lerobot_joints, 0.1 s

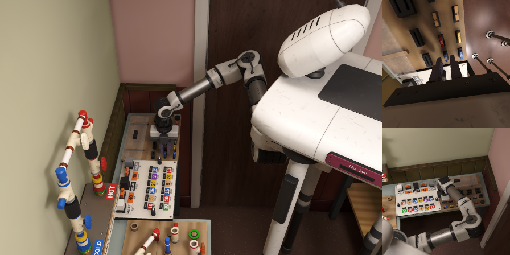R joints 56 104 -111 114 -84 65 110, 686 -26 38, 0 1 -100, -84 -55 0, 19. Torso joints 618. Base. Camera -33 845 1156, 42 -62 -66, -82 -57 1
{"j1.pos": 56.0, "j2.pos": 104.2, "j3.pos": -110.7, "j4.pos": 113.5, "j5.pos": -83.8, "j6.pos": 65.5, "j7.pos": 110.2, "grip.pos": 17, "t1.pos": 618.3, "forward.pos": 0.0, "left.pos": 0.0, "turn_left.pos": 0.0}

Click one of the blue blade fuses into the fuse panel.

{"j1.pos": 55.4, "j2.pos": 103.2, "j3.pos": -112.0, "j4.pos": 112.9, "j5.pos": -85.2, "j6.pos": 64.6, "j7.pos": 110.6, "grip.pos": 10, "t1.pos": 618.3, "forward.pos": 0.0, "left.pos": 0.1, "turn_left.pos": 0.0}
